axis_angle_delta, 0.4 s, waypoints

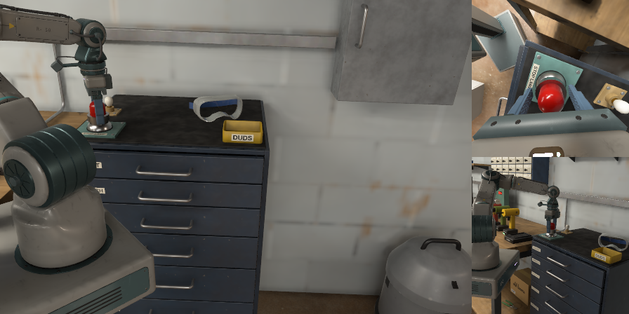R 312 406 47, 0 0 -100, 29 96 0, 72. Base. Camera -101 -628 425, 61 67 -43, 75 -66 3

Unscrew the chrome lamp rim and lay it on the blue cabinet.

position: 0.0 0.0 0.0; rotation: 0.25 -0.19 0.95 0.4; gripper: 4.8
base: 0.0 0.0 0.0
